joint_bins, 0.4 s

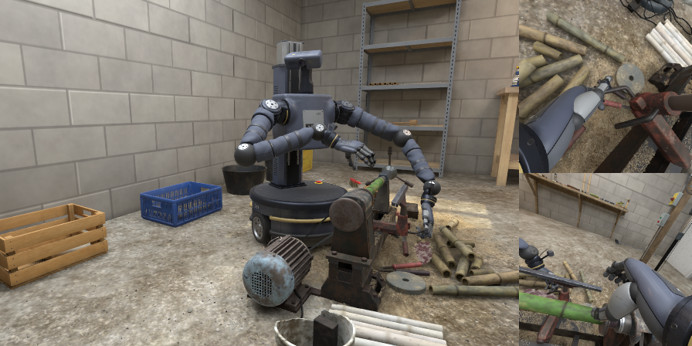R joints 48 42 -59 129 31 -57 61, 476 -10 468, 16 47 -87, 87 35 35, 67, tips 15 6 124, 21 88 126, 5 88 125, -12 89 122, -27 91 108. L joints 57 47 -103 61 139 -36 8, 515 260 165, -36 -73 -58, -82 -6 58, 0, tips 65 -95 80, 22 -62 96, 5 -84 111, -13 -78 106, -31 -69 91. Torso joints 172. Base. Camera 1438 -957 679, -88 44 -19, 45 89 0

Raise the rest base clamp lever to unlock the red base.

128 129 128 128 129 128 128 179 128 128 128 128 128 128 128 128 128 128 128 128 128 128 128 129 128 127 129 127 128 129 0 128 128 128 128 121 131 128 128 128 128 128 128 128 128 128 128 128 128 128
